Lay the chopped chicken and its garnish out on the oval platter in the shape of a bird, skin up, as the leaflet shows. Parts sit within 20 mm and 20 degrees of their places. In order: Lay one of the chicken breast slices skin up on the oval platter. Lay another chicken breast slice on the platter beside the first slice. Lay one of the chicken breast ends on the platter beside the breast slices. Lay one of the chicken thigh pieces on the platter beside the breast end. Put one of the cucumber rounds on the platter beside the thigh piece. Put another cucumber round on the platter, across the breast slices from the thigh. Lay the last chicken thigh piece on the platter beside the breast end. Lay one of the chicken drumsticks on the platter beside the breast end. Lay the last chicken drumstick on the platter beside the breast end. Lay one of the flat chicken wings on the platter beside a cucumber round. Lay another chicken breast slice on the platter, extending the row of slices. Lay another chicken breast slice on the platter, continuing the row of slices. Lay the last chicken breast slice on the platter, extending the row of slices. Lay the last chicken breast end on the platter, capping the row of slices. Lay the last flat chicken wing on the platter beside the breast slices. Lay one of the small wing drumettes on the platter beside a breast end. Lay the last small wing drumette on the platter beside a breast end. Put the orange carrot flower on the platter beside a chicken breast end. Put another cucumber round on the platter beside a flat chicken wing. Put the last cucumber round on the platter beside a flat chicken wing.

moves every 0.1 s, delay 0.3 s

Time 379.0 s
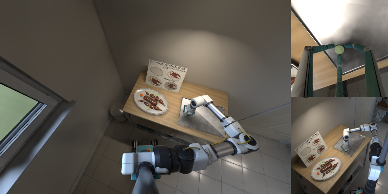C561 R599750341500600500522500403038t500474699i522513700m478513700e638657263

Rt500505498i492496497m507496497
R499496499i492495497m508495497
R499490499m507496498
R499482499i493496498
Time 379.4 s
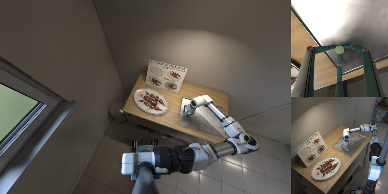C561 R599750341500600500522500403031t500478699i519511700m481511700e638657263

R499474499
R499475499
R499482499
hold
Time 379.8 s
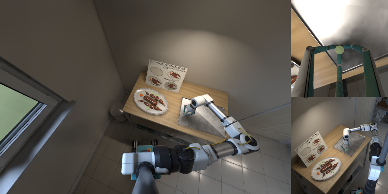C561 R599746341500600500522500403029t500479699i518510699m481511699e638656263

hold
hold
hold
R495488500
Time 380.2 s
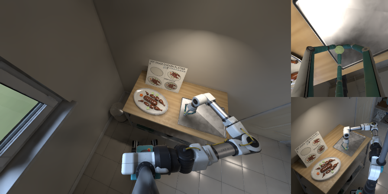C561 R599741341500600500522500403029t500479699i518510699m481511699e638655262

R489479501
R473474505
R457477509
R443485512500501500500
R436491514e484521546
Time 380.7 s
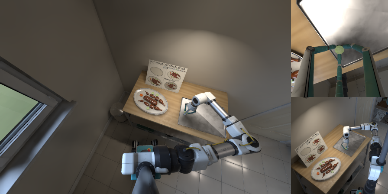C561 R598738341500600500522500403029t500479699i518510699m481511699e638655262

R433496514e480523549
R432497514e476521551
R432499514e472521552
R432499514500501500500
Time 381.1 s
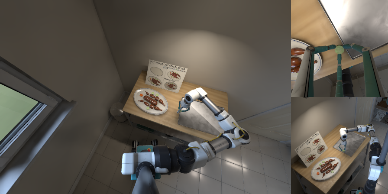C561 R579733346500600500521500402029t500479699i518510699m481511699e635660274

R432499514
R432498514
R432498514
R433498513
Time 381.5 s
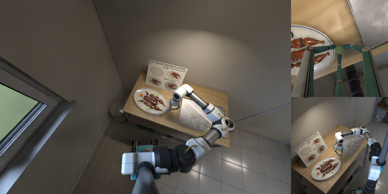C561 R557733351500600500521500402029t500479699i518510699m481511699e626668292

R433499514
R433499513500501500500
R432499514
R432499514501501500500
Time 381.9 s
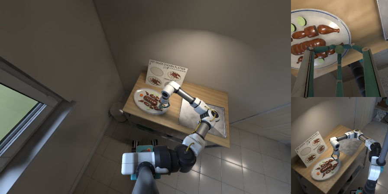C561 R535732355500600500520500402029t500479699i518510699m481511699e611674309

R432500513e448492534
R434500514e449489530
R440505512e452492524
R448510510
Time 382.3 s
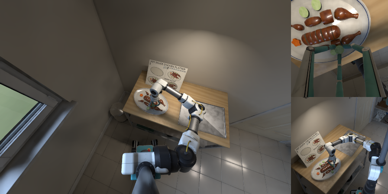C561 R513733360500600499519499402029t500479699i518510699m481511699e594677322

R464517507
R478522504500501501500
R490527501
R496527500
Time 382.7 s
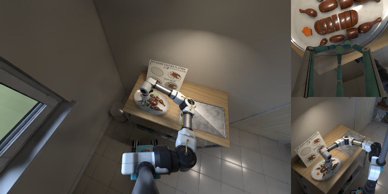C561 R494735365500600500519500402029t500479699i518510699m481511699e577675332

R498525499501500500500
R499520499
R499513499
hold
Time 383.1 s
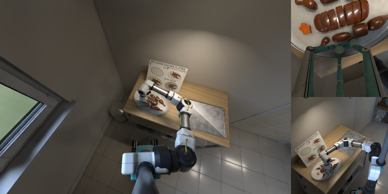C561 R490744366500600499519499402029t500479699i518510699m481511699e572678332

hold
hold
hold
Rt500502499i497498499m503498499
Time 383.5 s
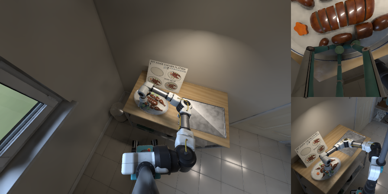C561 R490749366500600500519500402029t500479699i518510699m481511699e572681331

Rt500499500i500500501m500500501
Ri501501500m499501500
Rt500499500i501501500m499501500
Rt500498500i502501499m498501499
Rt500497500i502501500m498501500
Ri503502500m498501500
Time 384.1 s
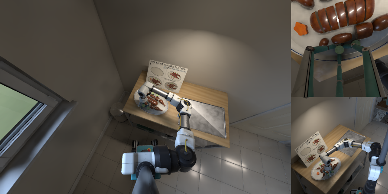C561 R490749366500600500519500402032t500478699i519511700m480511700e572681331

Rt500498500
R499492499i502501500m499501500
R499481499
R501465498
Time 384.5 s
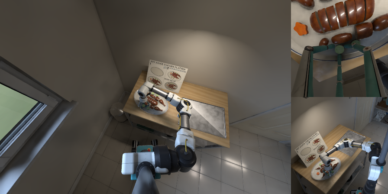C561 R490749366500600500519500402037t500475699i522513700m478513699e572681331

R506451498
R507452498t500499501
R505467498
hold
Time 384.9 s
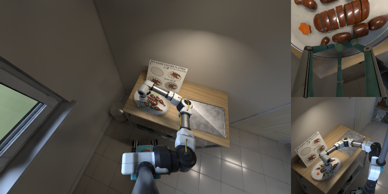C561 R490742365500600500519500402040t500474699i523513700m477513699e572679332

hold
hold
hold
R516483496t500498500i502501500m498501501e518487497
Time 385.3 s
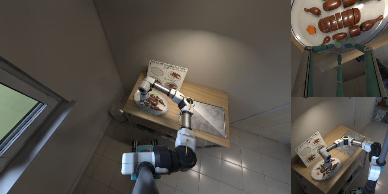C561 R492732365500600500519500402040t500473700i523513700m477513699e574673333

R533468493t500493500i507504500m493504501e534475493
R551461491t500487500i511507500m488507500e548472486
R560466489499500500500t500484500i514508500m485508500
R564474488t500483500i515509500m485509500
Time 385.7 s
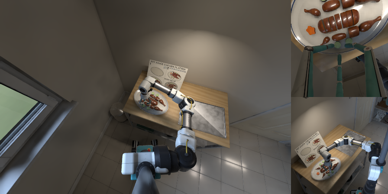C561 R495729365500600500519500402043t500472700i524514700m476514700e575672333

R566480488t500483500i516509500m485509500
R567483488t500483500i516509500m485509500
R567484487t500483499i515509499m485509499
R567485487t500484499i515508499m485509499
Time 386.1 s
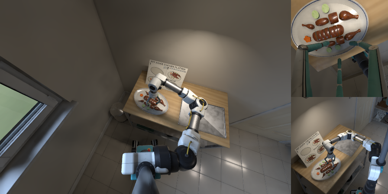C561 R512719362500600500519500402078t500454700i539523700m461523700e592664327

R567484488t500484500i515508500m485509500
R567485488t500483500i515509500m485508500
R568484488t500483500i515509500m485508500
R568485487t500484500i515509500m485508500
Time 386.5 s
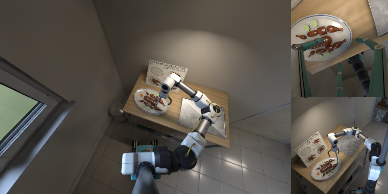C561 R537714358499600500519500402128t500429699i561535699m439536699e609661315

R567484488t500489500
R562485489t500495500
R555487490
R542490492
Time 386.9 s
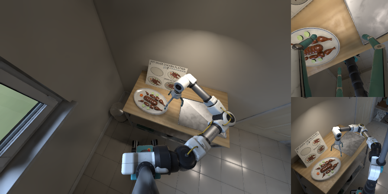C561 R560709355499600500519500402175t500406700i582547700m419547700e623658299

R529492494
R515495496
R506497498
hold
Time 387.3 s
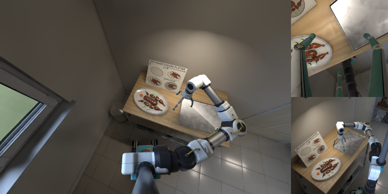C561 R576705352499600500519500402175t500403700i584548700m417548700e631655286

hold
hold
hold
hold
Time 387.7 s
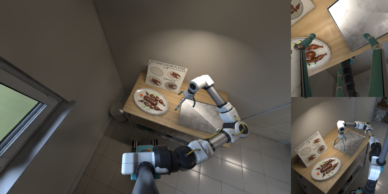C561 R581704352500600499519499402175t500403700i584548700m417548700e632654283

hold
hold
hold
hold
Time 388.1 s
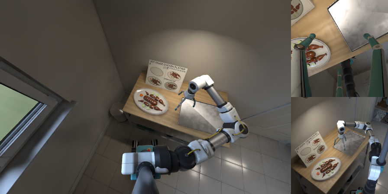C561 R581704352500600499519499402175t500403700i584548700m417548700e632654283

hold
hold
hold
hold
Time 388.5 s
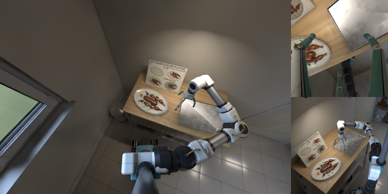C561 R581704352500600499519499402175t500403700i584548700m417548700e632654283

done
